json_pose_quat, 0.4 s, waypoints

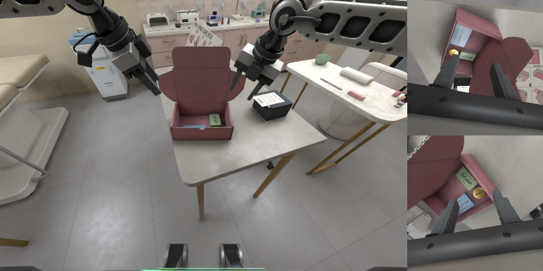R 528 -124 188, 25 21 -94, -43 -85 -30, 56. L 498 139 230, 25 -31 -92, 95 25 18, 52. Base. Head 0 49. Camera 118 -1 434, 66 0 -75, 0 -100 0
{"right": {"position": [0.528, -0.124, 0.188], "rotation": [0.135, -0.957, 0.238, -0.096], "gripper": 0.056}, "left": {"position": [0.498, 0.139, 0.230], "rotation": [0.198, 0.612, 0.764, -0.042], "gripper": 0.052}, "base": [0.000, 0.000, 0.000], "head": [0.001, 0.850]}

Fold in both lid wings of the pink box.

{"right": {"position": [0.574, -0.165, 0.223], "rotation": [0.184, -0.806, 0.563, 0.002]}, "left": {"position": [0.517, 0.126, 0.274], "rotation": [0.193, 0.259, 0.917, -0.233]}, "base": [-0.001, 0.000, 0.000], "head": [-0.001, 0.844]}
